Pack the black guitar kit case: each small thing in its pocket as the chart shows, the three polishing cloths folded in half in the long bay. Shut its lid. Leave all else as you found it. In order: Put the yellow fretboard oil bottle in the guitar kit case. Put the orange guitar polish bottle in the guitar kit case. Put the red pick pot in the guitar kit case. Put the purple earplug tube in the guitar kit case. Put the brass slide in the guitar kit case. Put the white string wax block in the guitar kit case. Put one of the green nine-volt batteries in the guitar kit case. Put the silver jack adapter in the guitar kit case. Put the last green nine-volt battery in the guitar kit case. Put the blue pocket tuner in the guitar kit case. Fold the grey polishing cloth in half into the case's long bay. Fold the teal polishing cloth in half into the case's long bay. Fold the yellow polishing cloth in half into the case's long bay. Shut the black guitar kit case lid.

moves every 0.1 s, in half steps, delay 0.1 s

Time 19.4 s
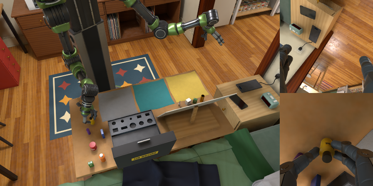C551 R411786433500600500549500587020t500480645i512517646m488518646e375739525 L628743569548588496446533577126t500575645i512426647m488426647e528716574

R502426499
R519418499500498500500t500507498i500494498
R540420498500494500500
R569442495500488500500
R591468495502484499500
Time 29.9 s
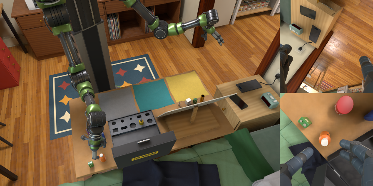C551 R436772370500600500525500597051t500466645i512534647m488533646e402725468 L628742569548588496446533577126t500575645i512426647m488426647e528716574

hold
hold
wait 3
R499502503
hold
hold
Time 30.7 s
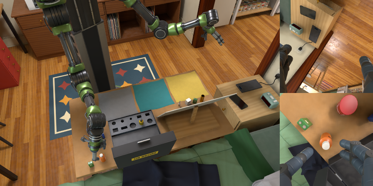C551 R436774370500600500525500597051t500466645i512534647m488533646e402725468 L628743569548588496446533577126t500575645i512426647m488426647e528716574

hold
R498506501
R498514501t500501500i500499500m500499500
R498524501
R496530502500502500500
R496536500t500504500i500497500m500497500
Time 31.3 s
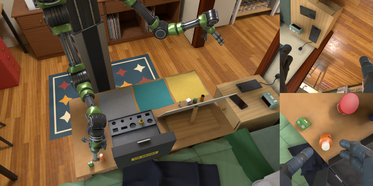C551 R436777370500600500525500597050t500466646i512533647m488533646e402725468 L628743569548588496446533577126t500575645i512426647m488426647e528716574

R497540499t500501500i500499500m500500501
R497538499t500504500i500497500m500497500
R497532499t500499500i500499500m500499500
R498524501m500499500
R496518502m500501500
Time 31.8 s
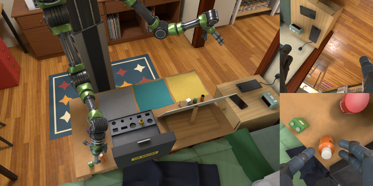C551 R436785369500600500526500597045t500469646i512531647m488531647e402724467 L628743569548588496446533577126t500575645i512426647m488426647e528716574

hold
hold
hold
Rt500504500i500496500m500496500
Rt500505500i500495500m500495500
Rt500505500i500495500m500495500
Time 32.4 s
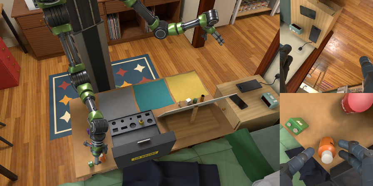C551 R436786369500600500526500597041t500470646i512528647m488529647e402724467 L628743569548588496446533577126t500575645i512426647m488426647e528716574

Rt500505500i500495500m500495500
Rt500505500i500495500m500495500
Rt500505500i500495500m500495500
Rt500505500i500495500m500495500
Rt500505500i500495500m500495500
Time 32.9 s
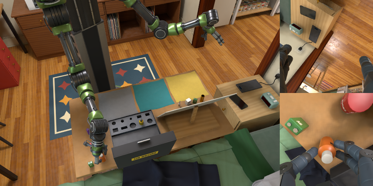C551 R436786369500600500526500597027t500477646i512521647m488522647e402724467 L628743569548588496446533577126t500575645i512426647m488426647e528716574

Rt500500499i500499500m500495500
Rt500503499i500498499m500498499
Rt500507497i500495498m500496498
Rt500511497i500494498m500495498
Rt500510497i500494498m500494498
Rt500508498
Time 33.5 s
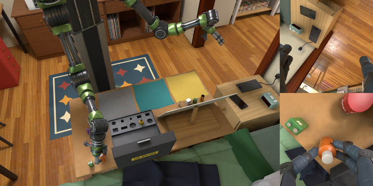C551 R436786369500600500526500597025t500478645i512520646m488521647e402724467 L628743569548588496446533577126t500575645i512426647m488426647e528716574

Rm500493498
Ri500493498
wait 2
R496484502
R496466502
R498440501
R499422503
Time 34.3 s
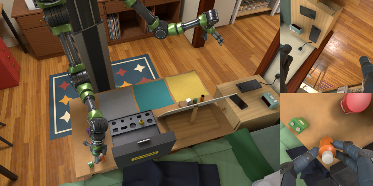C551 R436782369500600500526500597025t500478645i512520646m488521647e402725468 L628743569548588496446533577126t500575645i512426647m488426647e528716574

R503408507
R511404515
R532422530500496500500
R552446548500492500500
R570474564502488499500
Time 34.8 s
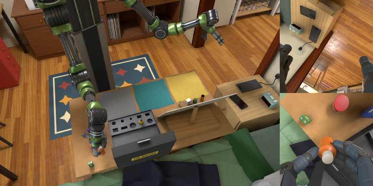C551 R441764373500600500524500597025t500478645i512520646m488521647e404725469 L627742569548588496446533577126t500575645i512426647m488426647e528716574

R577488570502488499500
R579498571500488500500
R579498571500488500500
R579500571499488498500
R579500571501488497500
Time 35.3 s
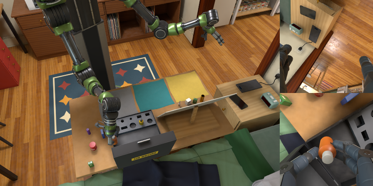C551 R459762388500600500515500599025t500478645i512520646m488521647e409727476 L628743569548588496446533577126t500575645i512426647m488426647e528716574

R577500572502488499500
R579498571500486500500
R577498572500486500500
R577500572499488498500
R577502572502488499500
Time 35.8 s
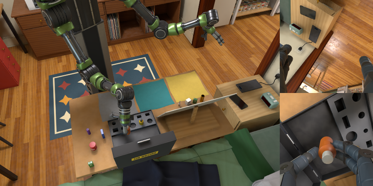C551 R476762403500600499506500600025t500478645i512520646m488521647e415727482 L628743569548588496446533577126t500575645i512426647m488426647e528716574

R578502574502486499500
R576502574502486499500
R576502574500486500500
R575502575500486500500
R574506573499486498500
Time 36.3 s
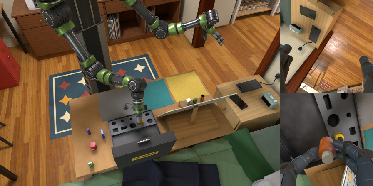C551 R492762418500600500497500600025t500478645i512520646m488521647e420726486 L628743569548588496446533577126t500575645i512426647m488426647e528716574

R570518569499486498500
R562536561501488497500
R541554541
R518566523
R503560507
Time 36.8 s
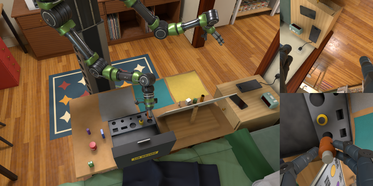C551 R506770430500600500488500599025t500478645i512520646m488521647e426725491 L628743569548588496446533577126t500575645i512426647m488426647e528716574

R497546503500500500500
R496524502
hold
hold
hold
hold
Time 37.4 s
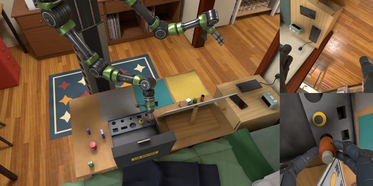C551 R507776430500600500488500599025t500478645i512520646m488521647e426725491 L628743569548588496446533577126t500575645i512426647m488426647e528716574

hold
R494500500
hold
R496500500
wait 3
R496502502
R496506502
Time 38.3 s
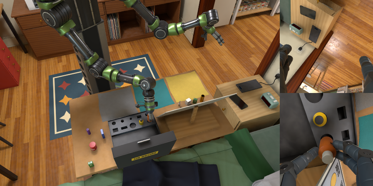C551 R506776430500600500488500599025t500478645i512520646m488521647e426725491 L628743569548588496446533577126t500575645i512426647m488426647e528716574

R496510502
R496514500503500501500
R496514500
R496512500
R496508502
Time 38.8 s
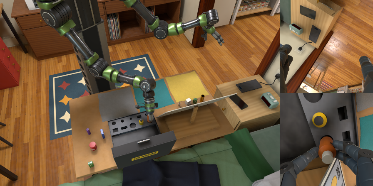C551 R506779430500600501488499599025t500478645i512520646m488521647e426725490 L628743569548588496446533577126t500575645i512426647m488426647e528716574

R496506502
hold
hold
hold
R496502502502500499500
R496504502
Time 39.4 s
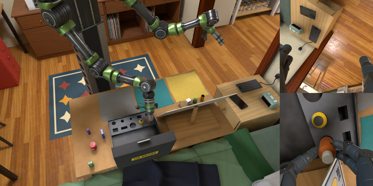C551 R506780430500600502488498599025t500478645i512520646m488521647e426725490 L628743569548588496446533577126t500575645i512426647m488426647e528716574

R496508500
R496510500
R496512500
R496512502
R496514502
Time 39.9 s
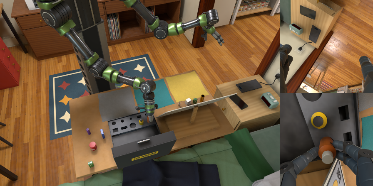C551 R506782430500600502488498599025t500478645i512520646m488521647e426725490 L628743569548588496446533577126t500575645i512426647m488426647e528716574

R496514502
R496512502
R496510502
R496508502
R496506502
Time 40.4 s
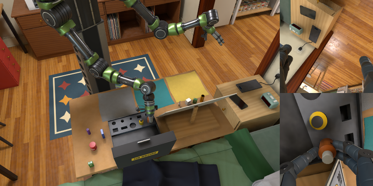C551 R506784430500600502488498599025t500478645i512520646m488521647e426725490 L628743569548588496446533577126t500575645i512426647m488426647e528716574

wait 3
Rt500503499i500496499m500496499
Rt500501500i500499500m500499500
Rt500498500i500502500m500502500
Rt500497500i500503500m500503500
Rt500496500i500504500m500504500
Rt500493500i500508500m500507500
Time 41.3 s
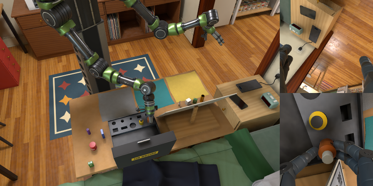C551 R506785430500600502488498599031t500475645i512523647m488524647e426725490 L628743569548588496446533577126t500575645i512426647m488426647e528716574

hold
hold
hold
hold
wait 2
R496484502
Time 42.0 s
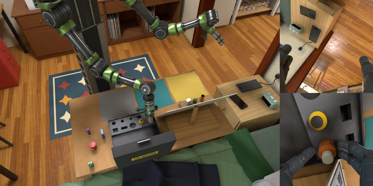C551 R506785430500600502488498599043t500469645i512530647m488530647e426725490 L628743569548588496446533577126t500575645i512426647m488426647e528716574

R496464502t500499500i500501500m500501500
R496438500
R491422499t500498500m500502500
R469422489500502500500i500501500
R445432477500506500500i500501500
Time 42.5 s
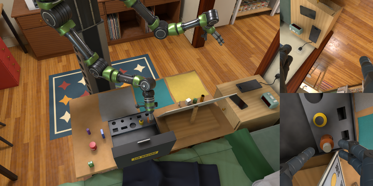C551 R505773430500600502488498599046t500468645i512531647m488531647e425725490 L628743569548588496446533577126t500575645i512426647m488426647e528716574

R420458464501510502500
R406482457501512502500t500499500i500502500m500501500
R398498453500512500500
R398504452500512500500t500498500m500502500
R398504452500512500500
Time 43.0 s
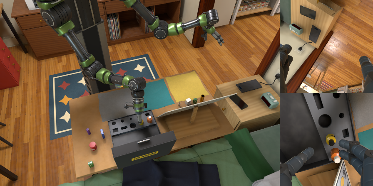C551 R486767421500600502496498600048t500467645i512532647m488532647e415730489 L628743569548588496446533577126t500575645i512426647m488426647e528716574

R398504452498512501500i500501500
R398504453498514501500m500501500
R397504454498514501500t500499500i500502500m500501500
R398504453500514500500
R398504452498512501500t500498500m500502500
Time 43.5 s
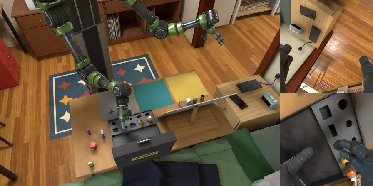C551 R465768410501600502506498600051t500465645i512534647m488534647e405733489 L628743569548588496446533577126t500575645i512426647m488426647e528716574

R398504452498512501500i500501500
R396504452498512501500i500501500m500502500
R397504454500512500500
R397504454500512500500t500499500i500502500
R398504452498512501500m500501500
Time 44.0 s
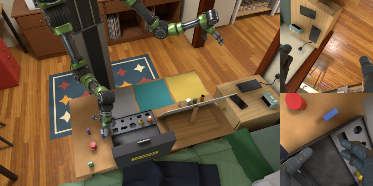C551 R443769400501600501515499599054t500464645i512535647m488535647e397735489 L628743569548588496446533577126t500575645i512426647m488426647e528716574

R398504452498514501500t500498500i500502500m500502500
R398506452499514503500
R401512455498514501500m500501500
R423530465498510501500
R448546478
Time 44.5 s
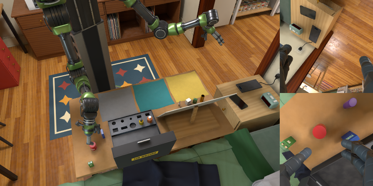C551 R422771390500600500525500597057t500462645i512537647m488537647e392735487 L628743569548588496446533577126t500575645i512426647m488426647e528716574

R475550491
R488542498
R496526502500500500500
hold
R498504501
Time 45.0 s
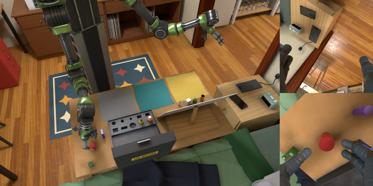C551 R419778389500600500526500597057t500462645i512537647m488537647e391735487 L628743569548588496446533577126t500575645i512426647m488426647e528716574

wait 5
R499502503
hold
hold
R496502502
hold
hold
R496508502
R498514501
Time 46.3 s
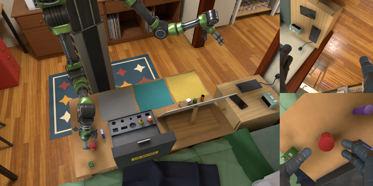C551 R420779389500600500526500597057t500462645i512537647m488537647e391735488 L628743569548588496446533577126t500575645i512426647m488426647e528716574

R497526499t500504500i500497500m500497500
R497534499t500503500
R496536500t500503500
R496534502
R496526502t500503500i500497500m500497500
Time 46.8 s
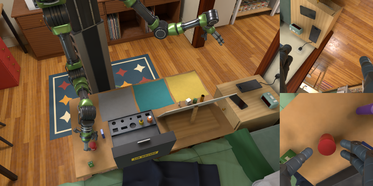C551 R420784388500600501526499597052t500465645i512534647m488534647e391736488 L628743569548588496446533577126t500575645i512426647m488426647e528716574

R496518502t500501500i500499500m500499500
R496510502
Rt500499500
hold
hold
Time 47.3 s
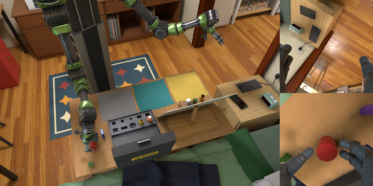C551 R419787388500600500526500597050t500466645i512533647m488533647e391736488 L628743569548588496446533577126t500575645i512426647m488426647e528716574

Rt500505500i500495500m500495500
hold
Ri500495500m500495500
Rt500505500i500495500m500495500
Rt500505500i500495500m500495500
Ri500495500m500495500
Rt500504500i500495500m500495500
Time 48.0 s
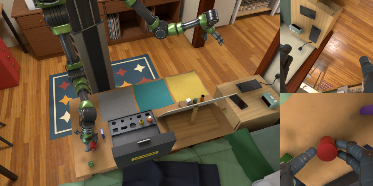C551 R419787388500600500526500597035t500473645i512525647m488526647e391736488 L628743569548588496446533577126t500575645i512426647m488426647e528716574

Rt500499500i500495500m500499500
Rt500502499i500499499m500498499
Rt500505499i500497499m500496499
Rt500510497i500496498m500494498
Ri500494498m500493498
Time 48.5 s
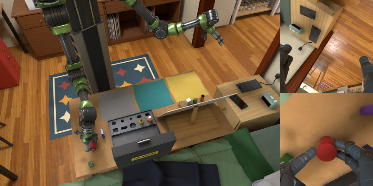C551 R419787388500600500526500597032t500474645i512523647m488524647e391736488 L628743569548588496446533577126t500575645i512426647m488426647e528716574

hold
Rt500508498i500493498m500492498
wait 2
R498484501
R498466501
R498440501
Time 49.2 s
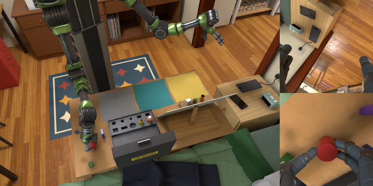C551 R419785388500600500526500597031t500475645i512523646m488524647e391736488 L628743569548588496446533577126t500575645i512426647m488426647e528716574

R499424503
R507410506
R519410514500498500500
R545432529500492500500
R565460542500486500500
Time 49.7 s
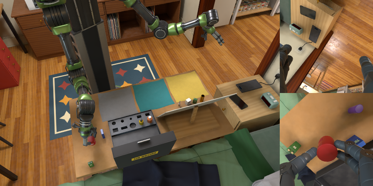C551 R423767390500600500524500597031t500475645i512523646m488524647e392735486 L628742569548588496446533577126t500575645i512426647m488426647e528716574

R582486552500482500500
R588498555500480500500
R591502557500480500500
R591502557500480500500
R590502556500482500500
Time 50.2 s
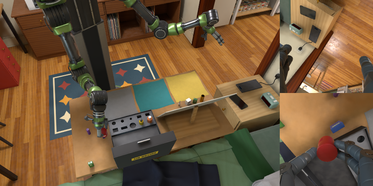C551 R442766401499600499510501599031t500475645i512523646m488524647e397735490 L628743569548588496446533577126t500575645i512426647m488426647e528716574

R590502556502482499500
R589502554501482497500
R590502556501480497500
R590502556499480498500
R590504556500480500500
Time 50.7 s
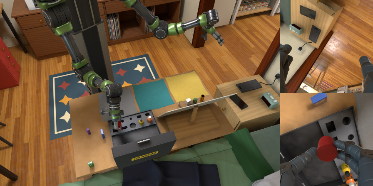C551 R463766413500600500496500600031t500475645i512523646m488524647e402735493 L628743569548588496446533577126t500575645i512426647m488426647e528716574

R588510555500482500500
R581520549500482500500
R557540537
R533556521
R511556511501498497500
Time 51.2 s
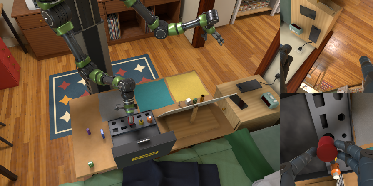C551 R478770422499600499485501599031t500475645i512523646m488524647e407734494 L628743569548588496446533577126t500575645i512426647m488426647e528716574

R499544503
R496526502
hold
hold
hold
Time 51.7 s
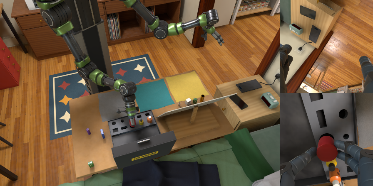C551 R479777422500600500485500599031t500475645i512523646m488524647e406734495 L628743569548588496446533577126t500575645i512426647m488426647e528716574

R496502502
R496506500
R496512500502500499500
R496516500
R496516502504500498500
R498514501
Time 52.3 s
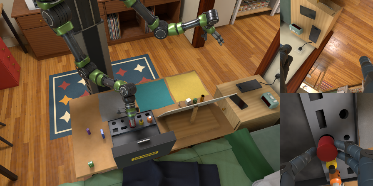C551 R479780422500600501485499599031t500475645i512523646m488524647e406734495 L628743569548588496446533577126t500575645i512426647m488426647e528716574

R498510501
R498508501502500499500
hold
hold
hold
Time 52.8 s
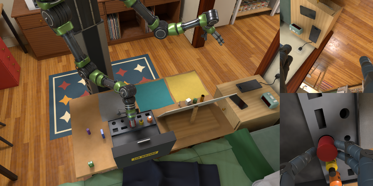C551 R479781422501600502485498599031t500475645i512523646m488524647e406734494 L628743569548588496446533577126t500575645i512426647m488426647e528716574

R496502502
R496506502
R496510502
R496514500
R496516500
R496518502
R496516502
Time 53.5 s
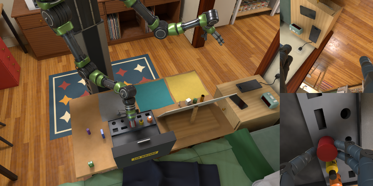C551 R479783422501600502485498599031t500475645i512523646m488524647e406734494 L628743569548588496446533577126t500575645i512426647m488426647e528716574

R496514502
R498510501
R498508501
hold
hold
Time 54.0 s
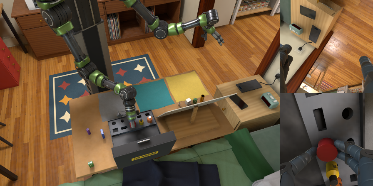C551 R479786422501600502485498599031t500475645i512523646m488524647e406734495 L628743569548588496446533577126t500575645i512426647m488426647e528716574

R496502502
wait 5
R494502502
hold
hold
hold
Rt500505499i500495499m500494498
Rt500502500i500498500m500498500
Rt500499500i500501500m500501500
Rt500498500i500502500m500502500
Rt500497500i500504500m500503500
Rt500496500i500505500m500504500
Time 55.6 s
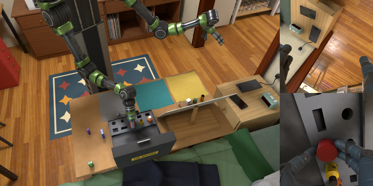C551 R479786423501600502485498599036t500473645i512525646m488526647e406734495 L628743569548588496446533577126t500575645i512426647m488426647e528716574

Rt500494500i500507500m500507500
Rm500505500
hold
hold
Ri500501500
hold
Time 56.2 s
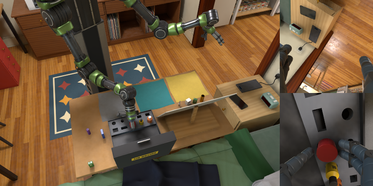C551 R479786422501600502485498599048t500467645i512532647m488532647e406734495 L628743569548588496446533577126t500575645i512426647m488426647e528716574

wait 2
R498492501 L494502492500504500500
R498482501 L494504481500510500500
R498468501 L491506469500516500500
R496460502 L491506463500520500500
R496452500 L489508457503522501500
R496446500 L489510453503524501500
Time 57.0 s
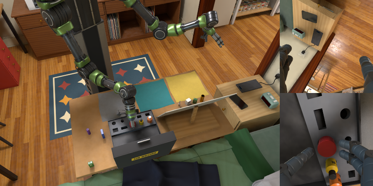C551 R479781422501600502485498599048t500467645i512532647m488532647e406734494 L627744564547588491453533582126t500575645i512426647m488426647e527717572

R489446500 L487512447503526501500
R482448499 L483512444501528502500
R466458497500504500500 L481512439501532502500
R453470496500510500500m500499500 L478514438503532501500
R443486493500512500500t500501500i500499500 L477514434503534501500
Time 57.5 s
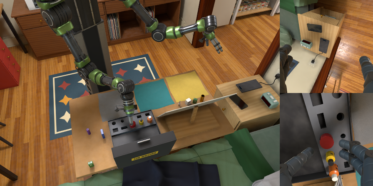C551 R476770422501600502486498599048t500467645i512532647m488532647e405735494 L624746552543589483471531591126t500575645i512426647m488426647e524719568

R440494492500514500500t500500501 L474514433503536501500
R442500491500512500500t500504500i500497500m500497500 L473514429503538501500
R441502494498512501500t500500501i500499500m500499500 L469516431504540500500
R441502494498510501500t500501500i500499500 L466516430504540500500
R440502492499512503500 L465516430506540500500
